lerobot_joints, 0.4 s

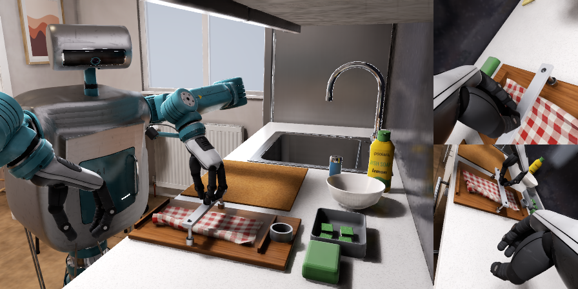R joints 89 68 -52 98 110 -86 -34, 490 -319 1036, 0 0 -100, 40 92 0, 20, tips 15 29 124, 21 64 125, 4 64 125. L joints 116 15 -92 104 67 -83 83, 520 -17 997, 0 0 -100, -99 15 0, 9, tips 16 -32 124, 22 -55 125, 4 -56 125. Torso joints 224. Base. Camera 980 -628 1322, -56 79 -26, 82 57 -1
{"right_j1.pos": 89.1, "right_j2.pos": 67.9, "right_j3.pos": -52.4, "right_j4.pos": 97.7, "right_j5.pos": 110.5, "right_j6.pos": -86.2, "right_j7.pos": -34.0, "right_grip.pos": 21, "right_thumb_x.pos": 15.0, "right_thumb_y.pos": 29.0, "right_thumb_z.pos": 123.9, "right_index_x.pos": 21.4, "right_index_y.pos": 64.3, "right_index_z.pos": 124.9, "right_middle_x.pos": 4.1, "right_middle_y.pos": 64.3, "right_middle_z.pos": 125.0, "left_j1.pos": 115.5, "left_j2.pos": 15.1, "left_j3.pos": -91.9, "left_j4.pos": 103.9, "left_j5.pos": 66.6, "left_j6.pos": -82.6, "left_j7.pos": 82.8, "left_grip.pos": 9, "left_thumb_x.pos": 15.7, "left_thumb_y.pos": -31.6, "left_thumb_z.pos": 124.0, "left_index_x.pos": 22.1, "left_index_y.pos": -55.3, "left_index_z.pos": 125.4, "left_middle_x.pos": 4.1, "left_middle_y.pos": -56.0, "left_middle_z.pos": 125.2, "t1.pos": 223.6, "forward.pos": 0.0, "left.pos": 0.0, "turn_left.pos": 0.0}

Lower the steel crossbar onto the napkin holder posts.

{"right_j1.pos": 88.7, "right_j2.pos": 68.0, "right_j3.pos": -52.5, "right_j4.pos": 97.7, "right_j5.pos": 110.4, "right_j6.pos": -85.9, "right_j7.pos": -34.2, "right_grip.pos": 21, "right_thumb_x.pos": 15.1, "right_thumb_y.pos": 29.7, "right_thumb_z.pos": 124.4, "right_index_x.pos": 21.4, "right_index_y.pos": 64.4, "right_index_z.pos": 124.8, "right_middle_x.pos": 4.1, "right_middle_y.pos": 65.3, "right_middle_z.pos": 125.0, "left_j1.pos": 115.2, "left_j2.pos": 14.8, "left_j3.pos": -93.8, "left_j4.pos": 104.2, "left_j5.pos": 65.7, "left_j6.pos": -81.6, "left_j7.pos": 83.8, "left_grip.pos": 0, "left_thumb_x.pos": 18.0, "left_thumb_y.pos": -44.7, "left_thumb_z.pos": 119.9, "left_index_x.pos": 20.7, "left_index_y.pos": -45.9, "left_index_z.pos": 121.6, "left_middle_x.pos": 4.4, "left_middle_y.pos": -52.1, "left_middle_z.pos": 123.4, "t1.pos": 225.6, "forward.pos": 0.1, "left.pos": -0.1, "turn_left.pos": 0.0}
